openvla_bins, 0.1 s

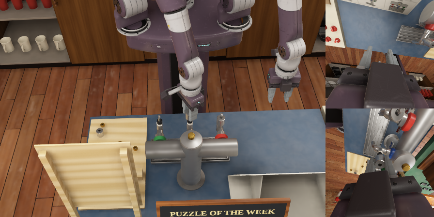R 95 17 1344, 4 64 77, 50 66 -57, 28. L 399 -39 1326, 5 64 77, -100 2 5, 44. Base. Camera 1326, -5 -64 -76

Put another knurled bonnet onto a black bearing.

128 129 130 128 128 128 0 128 128 128 128 128 128 119 128 128 128
